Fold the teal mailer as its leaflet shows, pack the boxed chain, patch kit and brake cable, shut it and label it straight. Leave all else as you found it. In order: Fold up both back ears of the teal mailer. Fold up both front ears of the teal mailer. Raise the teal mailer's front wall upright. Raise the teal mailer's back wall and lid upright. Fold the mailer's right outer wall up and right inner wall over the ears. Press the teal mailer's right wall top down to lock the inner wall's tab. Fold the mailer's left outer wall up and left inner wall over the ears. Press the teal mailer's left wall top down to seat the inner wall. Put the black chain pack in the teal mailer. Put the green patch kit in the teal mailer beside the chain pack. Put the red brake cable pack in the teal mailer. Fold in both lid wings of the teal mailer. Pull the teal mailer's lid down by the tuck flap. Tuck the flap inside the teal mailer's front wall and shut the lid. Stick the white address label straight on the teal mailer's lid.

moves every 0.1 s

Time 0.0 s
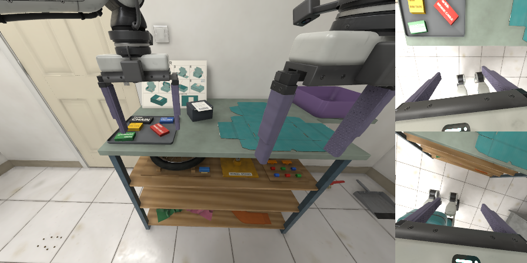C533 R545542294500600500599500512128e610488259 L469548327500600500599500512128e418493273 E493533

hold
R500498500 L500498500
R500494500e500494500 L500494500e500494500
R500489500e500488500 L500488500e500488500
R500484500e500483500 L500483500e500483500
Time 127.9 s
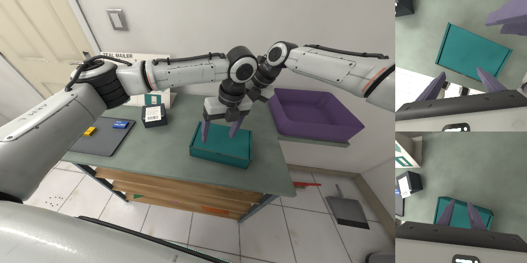C547 R537593366468592521592536484040e588527282 L516595332490599507597508522089e448535318 E514547

R512494491500500498460 L455500520508524517460e485479500
R513493489 L455501521509524517460e483477499
R514493488500501498500 L455501520509524517460
R515492487 L456500520509524517460
R515492487500500498500 L457500521508524517466
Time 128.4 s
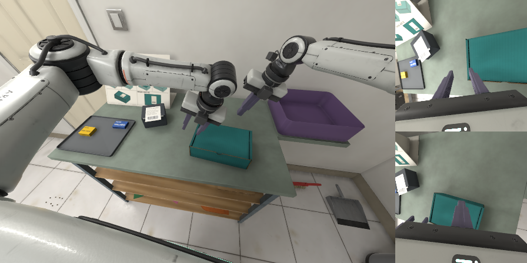C547 R544589360471593522593533483000e597522277 L491595343469589533590539480048e437526318 E514547

R516492487500500498500 L458500521508523517500
R516492487499500497500e512489489 L458500520509523517500e473491495
R515492487e510489490 L459499520509524517500e470490493
R514492488500500498500 L460499521508524516500e466492491
R514494489500500498500 L460500521508524516500e462500489
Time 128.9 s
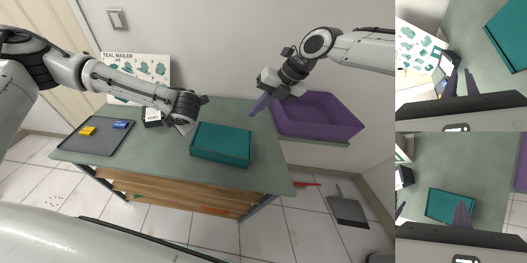C547 R553584353475594522594529483000e604517271 L468595355466570563556569454022e420521314 E514547

R512494490500500498500 L461499520509524517500
R510495491 L462502518510523517500e456508483
R509495493499501499500 L468508516513520516500e460526484
R507496494 L475515512517516515500e471540488
R505497496500500499500e502498498 L486518506518509510500e490541496
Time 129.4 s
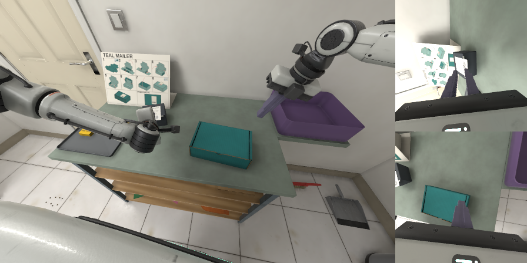C547 R559581348478595522595526482000e609515266 L449599364478543587512590458022e399532306 E514547

R504498497 L497517501515503505500e505536503
R503499498 L502511499510500502500e509527504
R502500499 L501506499505500501500e504515501
L500502500502500500500e499507499
hold
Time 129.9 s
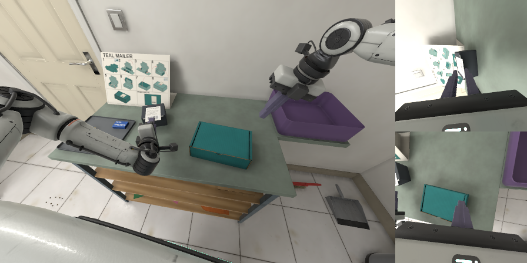C547 R560581347478595523595526482000e610515265 L448605364478527594506596473022e400544307 E514547

hold
hold
L497505508501500500500e498505498
L494510517503500501500e496512496
L493509520e495514494
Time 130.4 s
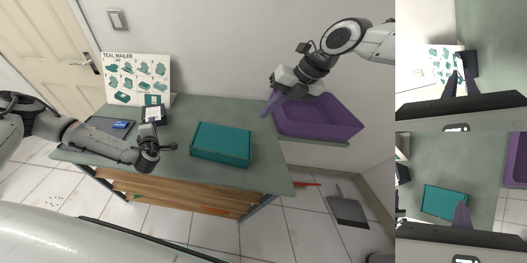C547 R560581347478595523595526482000e609515265 L446607368478525594506597475022e400547306 E514547

L494505520501500500500e494510494
L496502518e497504497
L497502515500500500500
L498501509
L499500503
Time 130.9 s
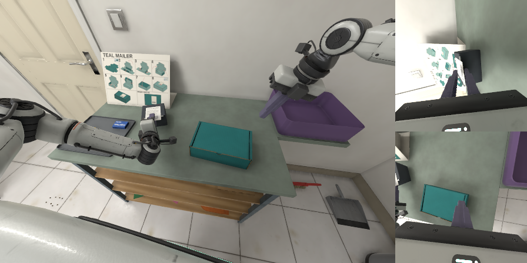C547 R560581347478595522595526482000e609515265 L444609376477524594506597476022e398549305 E514547

hold
hold
L500500500500500500478
hold
hold
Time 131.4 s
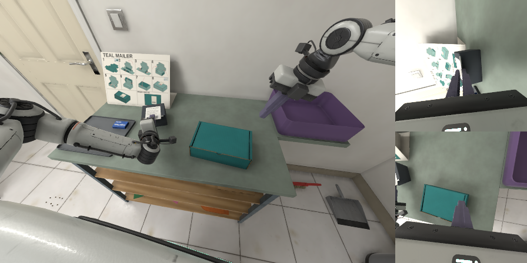C547 R560581347478595522595526482000e610515265 L444608377477524594506597477000e398549305 E514547

hold
hold
hold
hold
hold
hold
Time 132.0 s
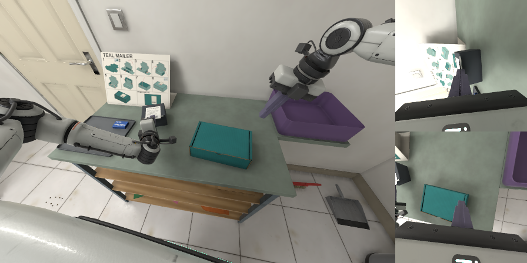C547 R560581347478595523595526482000e610515265 L444608377477524594506597477000e398549305 E514547

hold
L501499499
L502493494499500500500
L503485489497500499500
L502473489492500498500
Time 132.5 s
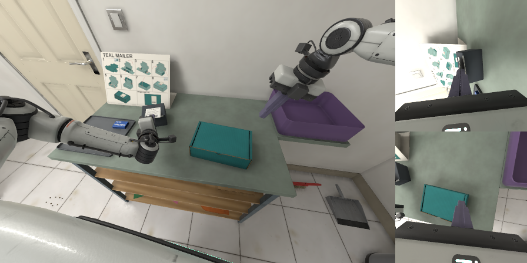C547 R560581347478595522595526482000e609515265 L445604373478528593506596472000e396548304 E514547

L503466494487500497500
L511464494485501496500
Re500500500 L521467490486503497500e496473498
L533479485491506498500e509482507
L543492482496507499500e522494516
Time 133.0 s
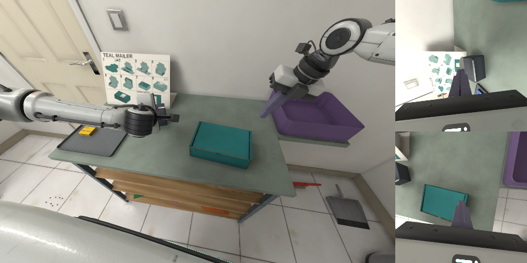C547 R560581347478595523595526482000e610515265 L456588368486549586508587451000e393534302 E514547

L547499481499508500500e528500519
L548501480501508500500e532502520
L547500480501508500500e534504519
L548499480501508500500e536504518
L548502480501508500500e537505516
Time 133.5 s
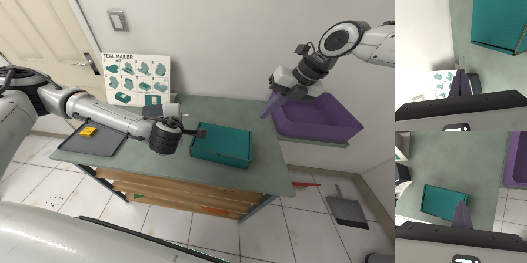C547 R560582347478595522595526482000e610515265 L483589356499548588500588452000e411536313 E514547

L548501481500509500500e538503513
L547499481500509500500e538501510
L547499480501508500500e541503508
L548501479501508500500e541506506
L548501480500509499500e540505502
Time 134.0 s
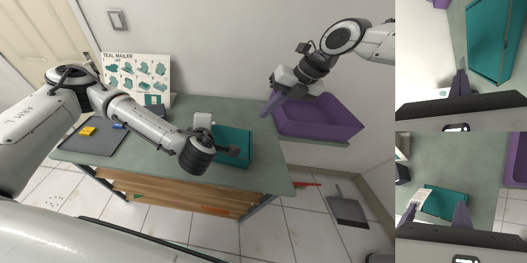C547 R560581347478595523595526482000e609515265 L510589345513547587493588453000e434538318 E514547

L547500480500509499500e538504500
L545500480500508500500e536504499
L537500484500507500500e530503497
L527499489501505500500e520501498
L513500494e510501499
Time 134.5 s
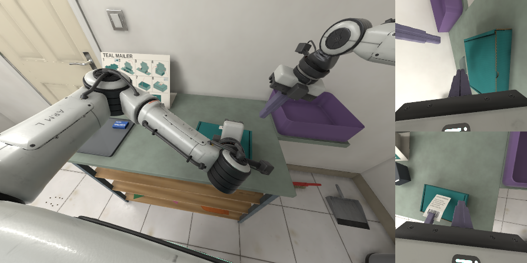C547 R560581347478595522595526482000e609515265 L530588336523547585487588455000e452539318 E514547

L504501498e503499500
L500500500e500499500
hold
hold
hold
R491507502498501498500 L498508499501501499500
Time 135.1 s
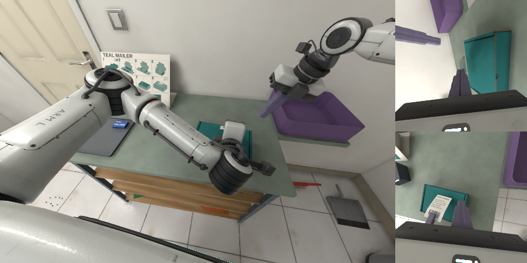C547 R560581347478595523595526482000e609515265 L530588336523547585487588455000e453539317 E514547

R480514503495501495500 L496517498503501499500
R470522505492501493500 L495522496504500499500
R464527507491503492500 L496522495
R461529507491503491500 L497520494
R461526506491502491500e441511529 L498518494
